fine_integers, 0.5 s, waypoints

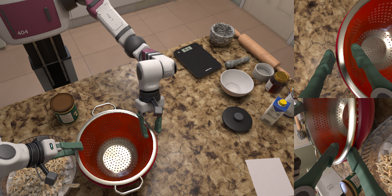R 574 -27 167, -9 73 -67, -18 -68 -71, 18. L 623 219 159, 46 -16 -87, 1 -98 19, 34. Camera 922 18 833, -51 30 -81, 47 88 3
57356,-2731,16738,-23116,1634,1997,1823,62287,21898,15901,28777,830,7008,3415

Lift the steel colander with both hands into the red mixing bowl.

56372,-6197,21675,-23388,1599,2052,6013,62229,23275,21294,28771,823,7016,5952
